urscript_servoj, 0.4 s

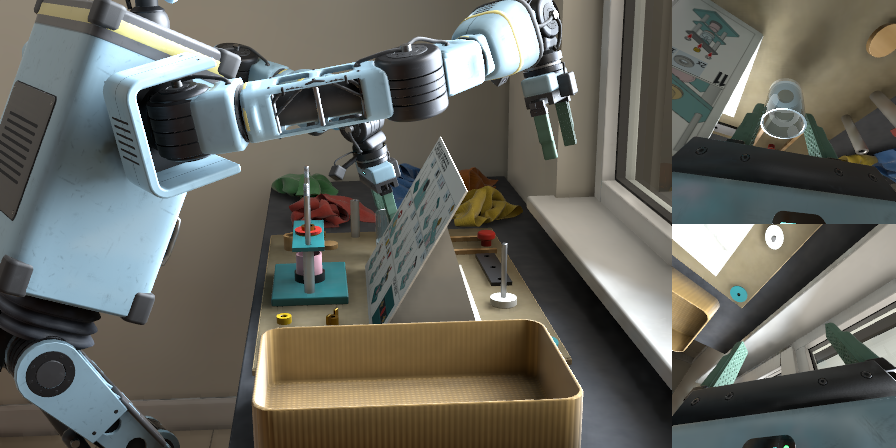R joints 126 39 -88 59 78 -99 76, 653 -412 312, 13 -22 -97, 86 52 -1, 110. L joints 116 10 -108 76 -98 63 -125, 599 17 101, 25 -7 -96, 26 97 0, 55. Torso joints 416. Base. Camera -489 -1592 654, 49 82 -28, 85 -52 -3
servoj([2.2026, 0.6857, -1.5353, 1.0277, 1.3538, -1.7220, 1.3280]) # right
rq_move(0) # right
servoj([2.0248, 0.1809, -1.8876, 1.3238, -1.7130, 1.1049, -2.1895]) # left
rq_move(128) # left
set_torso([0.416])
set_base([0.000, 0.000, 0.0000])

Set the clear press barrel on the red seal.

servoj([2.1631, 0.2379, -1.8268, 1.6137, -1.6680, 1.2204, -2.0684]) # left
rq_move(137) # left
